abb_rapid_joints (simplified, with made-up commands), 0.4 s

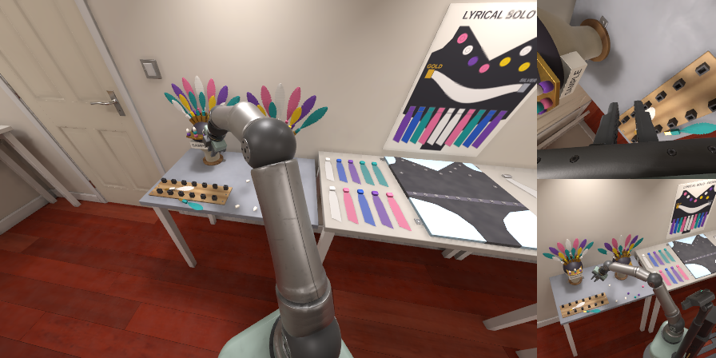R joints 7 31 8 76 11 43 72, 738 23 193, 51 19 -84, -83 -13 -54, 19. Torso joints 330. Base. Head -27 40. Camera 8 111 612, 68 -35 -64, -45 -89 0
MoveAbsJ [6.8,31.2,7.7,75.6,11.1,43.0,71.7], v10, fine, tool0;
g_MoveTo 18.9;
Set_torso [330.4];
Set_base [0.0,0.0,0.0];
Set_head [-27.0,40.0];

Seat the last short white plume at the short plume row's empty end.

MoveAbsJ [7.0,41.9,12.9,68.8,25.7,48.1,83.3], v300, fine, tool0;
